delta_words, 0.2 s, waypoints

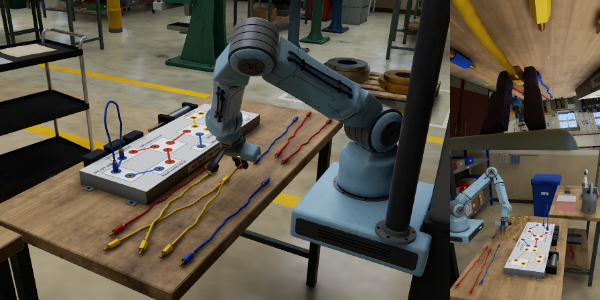R 48 632 1287, 25 88 41, -86 0 51, 14. Base. Camera 685, 0 42 91, 100 -1 0

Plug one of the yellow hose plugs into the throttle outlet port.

R right 22 up 18 away 44 tipnear 5 cw 4 tipleft 3 close 14 B500500500
